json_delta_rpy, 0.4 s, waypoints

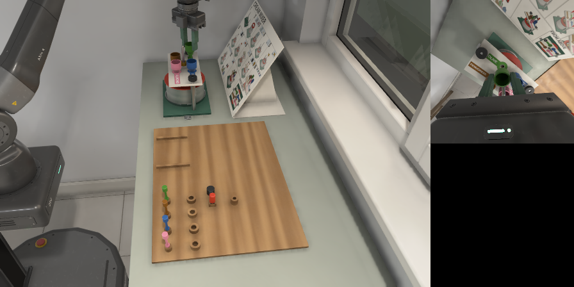R 602 413 200, 0 0 -100, 70 -71 0, 35. Base. Camera 541 -761 773, 10 74 -66, 99 -12 0

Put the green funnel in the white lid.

{"arm": {"position": {"x": 0.4, "y": 0.7, "z": -22.5}, "grip": 0.27}, "base": {"forward": -0.1, "left": 0.0, "turn_left": 0.0}}
